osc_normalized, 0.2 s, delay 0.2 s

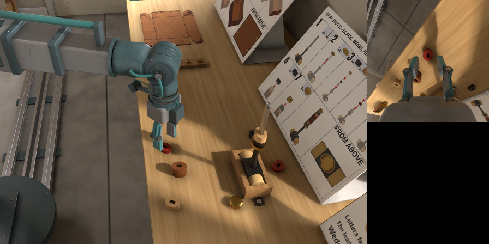R 637 -202 45, 0 0 -100, 72 70 0, 43. Camera 570 -795 703, 13 69 -71, 99 -17 2

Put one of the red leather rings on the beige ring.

[0.002, -0.001, -0.042, 0.000, 0.000, 0.000, 0.11]
